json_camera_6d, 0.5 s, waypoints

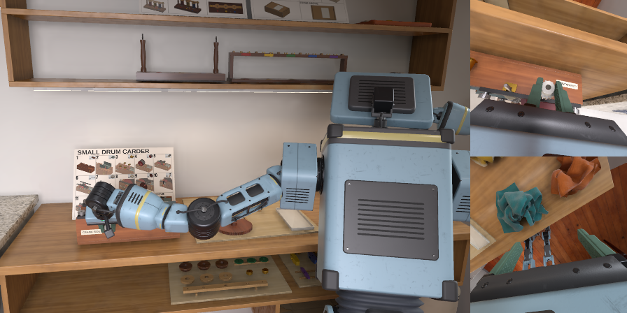R 688 29 1528, -2 97 24, 99 5 -12, 110. L -426 241 1328, -16 58 79, -98 2 -21, 23. Base. Camera 654, 2 -97 -24
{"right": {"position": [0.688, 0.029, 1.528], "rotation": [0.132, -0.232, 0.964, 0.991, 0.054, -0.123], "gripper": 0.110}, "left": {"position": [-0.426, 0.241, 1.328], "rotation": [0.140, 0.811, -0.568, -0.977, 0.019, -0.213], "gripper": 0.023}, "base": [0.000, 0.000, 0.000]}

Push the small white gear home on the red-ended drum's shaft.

{"right": {"position": [0.688, 0.029, 1.528], "rotation": [0.132, -0.232, 0.964, 0.991, 0.054, -0.123], "gripper": 0.110}, "left": {"position": [-0.429, 0.238, 1.341], "rotation": [0.140, 0.812, -0.566, -0.977, 0.019, -0.214], "gripper": 0.001}, "base": [0.000, 0.000, 0.000]}
